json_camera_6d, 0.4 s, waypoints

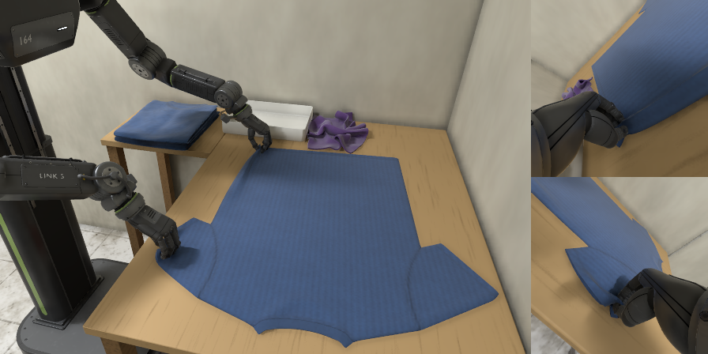R -227 159 864, 0 84 54, 98 9 -15, 0, tips 12 38 100, 13 50 104, 3 50 103, -10 49 102, -23 51 92. L -21 -91 1255, 0 84 54, -98 -10 15, 0, tips 14 -37 102, 18 -50 104, 3 -50 104, -10 -47 102, -23 -49 92. Base. Camera 612, 0 -84 -54
{"right": {"position": [-0.227, 0.159, 0.864], "rotation": [0.175, -0.533, 0.828, 0.984, 0.093, -0.149], "gripper": 0.000, "thumb": [0.012, 0.038, 0.100], "index": [0.013, 0.050, 0.104], "middle": [0.003, 0.050, 0.103], "ring": [-0.010, 0.049, 0.102], "little": [-0.023, 0.051, 0.092]}, "left": {"position": [-0.021, -0.091, 1.255], "rotation": [-0.178, 0.527, -0.831, -0.984, -0.095, 0.150], "gripper": 0.000, "thumb": [0.014, -0.037, 0.102], "index": [0.018, -0.050, 0.104], "middle": [0.003, -0.050, 0.104], "ring": [-0.010, -0.047, 0.102], "little": [-0.023, -0.049, 0.092]}, "base": [0.000, 0.000, 0.000]}

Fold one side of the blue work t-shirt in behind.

{"right": {"position": [-0.227, 0.162, 0.865], "rotation": [0.176, -0.532, 0.828, 0.984, 0.096, -0.148], "gripper": 0.000, "thumb": [0.016, 0.058, 0.091], "index": [0.017, 0.035, 0.099], "middle": [0.004, 0.043, 0.101], "ring": [-0.010, 0.046, 0.102], "little": [-0.023, 0.047, 0.092]}, "left": {"position": [-0.022, -0.088, 1.257], "rotation": [-0.178, 0.528, -0.831, -0.984, -0.100, 0.147], "gripper": 0.000, "thumb": [0.015, -0.050, 0.096], "index": [0.017, -0.040, 0.101], "middle": [0.003, -0.045, 0.103], "ring": [-0.010, -0.047, 0.102], "little": [-0.023, -0.047, 0.092]}, "base": [0.000, 0.000, 0.000]}
